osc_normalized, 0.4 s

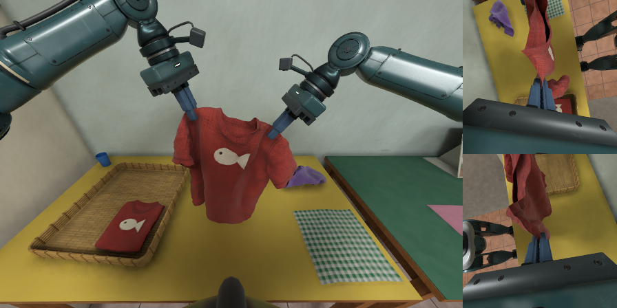R 481 -105 422, 2 58 -82, 100 -2 1, 3. L 488 92 470, 5 -33 -94, -88 43 -20, 3. Base. Head 0 35. Camera 117 0 611, 82 0 -57, 0 -100 0

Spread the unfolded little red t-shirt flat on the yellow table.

[0.071, -0.064, 0.144, -0.186, 0.000, 0.023, 1.00, 0.045, 0.022, -0.017, -0.024, 0.159, 0.332, 1.00, 0.000, 0.000, 0.000, 0.000, 0.000]
